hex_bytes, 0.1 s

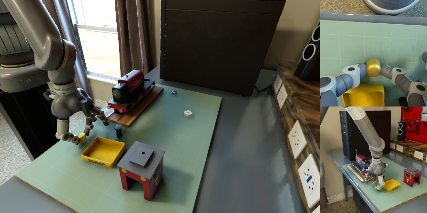R -268 409 433, 0 100 0, 40 0 92, 21, tips 0 -24 175, 30 94 177, 0 21 177, -30 94 176. Base. Camera 456, 1 55 83, 100 -2 0

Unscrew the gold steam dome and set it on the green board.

7FF7FD81D800800800F48800800800800800800800800800800800800800800800
